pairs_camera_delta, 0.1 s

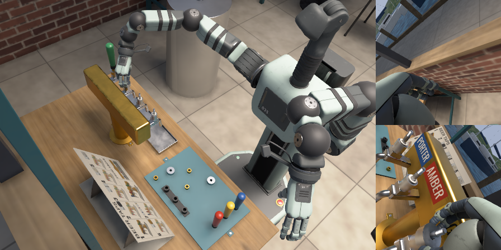R -263 -182 1316, -8 64 76, -22 73 -64, 29, tips 12 18 104, 20 60 105, 5 60 105, -8 36 47. L 224 211 723, -7 58 81, 8 -81 59, 81, tips 13 10 103, 18 -89 104, 3 -89 105, -11 -90 102. Base. Camera 1237, 7 -58 -81

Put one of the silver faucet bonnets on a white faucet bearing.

R: position x=-1 y=+0 z=+0 rotation rx=-1.4 ry=+12.5 rz=+17.4 grip=-15 thumb thumb_x=+2 thumb_y=+12 thumb_z=-3 index index_x=-1 index_y=-6 index_z=-1 middle middle_x=+0 middle_y=-5 middle_z=-2 ring ring_x=+0 ring_y=+0 ring_z=+0 | L: position x=+0 y=+0 z=+0 | base forward=+0 left=+0 turn_left=+0.0
